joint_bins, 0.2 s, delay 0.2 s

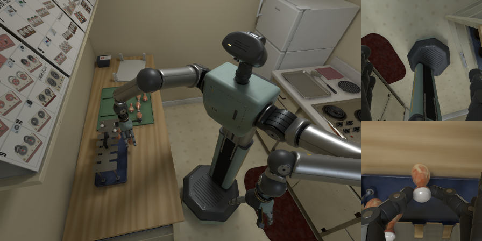R joints 116 -8 132 109 47 14 109, 462 -420 168, -1 1 -100, 43 90 1, 18, tips 0 -19 144, 23 85 143, 0 17 146, -23 78 145. L joints 156 68 -140 138 -84 24 -90, 354 341 331, 0 0 -100, 48 -88 0, 126, tips 0 76 145, 23 -74 147, 0 -74 147, -23 -74 147. Torso joints 870. Base. Camera 727 330 1106, -46 -49 -74, -74 67 1

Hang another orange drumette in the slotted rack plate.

120 135 121 107 139 131 137 7 128 128 128 128 128 128 128 128 128 128 128 128 128 128 128 128 128 127 128 255 128 128 128 128 128 128 128 128 128 128 128 128 129 128 128 128
